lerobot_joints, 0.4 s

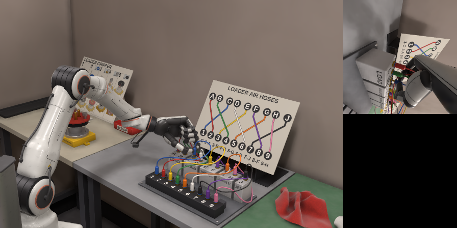R joints 15 31 99 -112 68 34, 614 -405 120, -41 -82 -40, 89 -46 2, 0, tips 24 53 155, 26 79 157, 9 64 89, -15 62 80, -31 59 72. Torso joints 467. Base. Camera -938 -658 890, 91 21 -36, 23 -97 2
{"j1.pos": 14.8, "j2.pos": 31.1, "j3.pos": 99.2, "j4.pos": -111.8, "j5.pos": 67.9, "j6.pos": 33.7, "grip.pos": 0, "thumb_x.pos": 23.7, "thumb_y.pos": 52.7, "thumb_z.pos": 155.1, "index_x.pos": 26.0, "index_y.pos": 78.8, "index_z.pos": 157.5, "middle_x.pos": 9.4, "middle_y.pos": 64.4, "middle_z.pos": 88.9, "ring_x.pos": -14.8, "ring_y.pos": 61.5, "ring_z.pos": 79.6, "little_x.pos": -31.4, "little_y.pos": 59.4, "little_z.pos": 72.2, "t1.pos": 466.6, "forward.pos": 0.0, "left.pos": 0.0, "turn_left.pos": 0.0}

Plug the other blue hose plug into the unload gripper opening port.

{"j1.pos": 14.6, "j2.pos": 31.8, "j3.pos": 100.5, "j4.pos": -114.1, "j5.pos": 68.7, "j6.pos": 37.0, "grip.pos": 0, "thumb_x.pos": 28.1, "thumb_y.pos": 79.6, "thumb_z.pos": 139.8, "index_x.pos": 31.6, "index_y.pos": 52.8, "index_z.pos": 140.2, "middle_x.pos": 9.5, "middle_y.pos": 64.3, "middle_z.pos": 88.4, "ring_x.pos": -15.1, "ring_y.pos": 61.7, "ring_z.pos": 79.5, "little_x.pos": -30.6, "little_y.pos": 59.3, "little_z.pos": 72.2, "t1.pos": 466.3, "forward.pos": 0.0, "left.pos": 0.0, "turn_left.pos": 0.0}
